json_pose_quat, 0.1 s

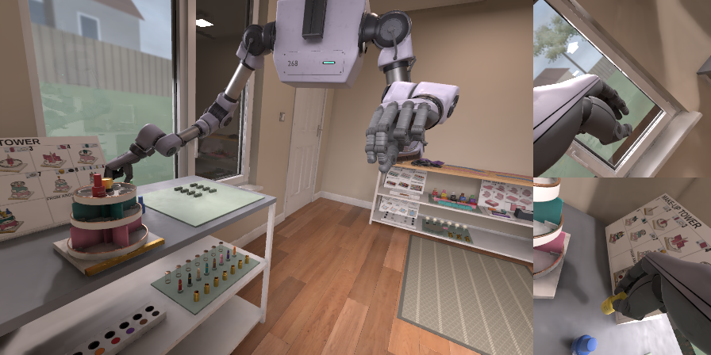R 392 -562 100, 6 -4 -100, 81 -59 7, 7, tips 15 34 124, 21 56 126, 5 57 125, -12 41 57, -27 39 52. L 504 258 335, 56 -10 -82, -73 42 -54, 15, tips 15 -32 124, 22 -62 125, 5 -62 125, -11 -40 66, -27 -38 60. Base. Camera 935 255 390, -88 -40 -24, -43 90 8
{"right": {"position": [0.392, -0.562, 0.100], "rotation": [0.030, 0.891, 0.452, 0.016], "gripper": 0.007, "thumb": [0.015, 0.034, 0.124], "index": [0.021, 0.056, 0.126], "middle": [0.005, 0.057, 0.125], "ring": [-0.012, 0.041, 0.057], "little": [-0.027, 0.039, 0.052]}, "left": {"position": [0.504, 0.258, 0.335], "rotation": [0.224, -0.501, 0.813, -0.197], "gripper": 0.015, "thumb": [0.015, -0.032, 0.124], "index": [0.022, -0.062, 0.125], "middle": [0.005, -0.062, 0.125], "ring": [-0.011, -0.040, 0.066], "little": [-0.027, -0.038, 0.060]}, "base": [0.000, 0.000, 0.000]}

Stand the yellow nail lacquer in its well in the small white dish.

{"right": {"position": [0.400, -0.536, 0.129], "rotation": [0.028, 0.871, 0.491, 0.023], "gripper": 0.000, "thumb": [0.018, 0.057, 0.115], "index": [0.020, 0.044, 0.121], "middle": [0.005, 0.048, 0.121], "ring": [-0.011, 0.041, 0.057]}, "left": {"thumb": [0.015, -0.032, 0.123], "index": [0.021, -0.062, 0.125], "ring": [-0.012, -0.040, 0.066]}}
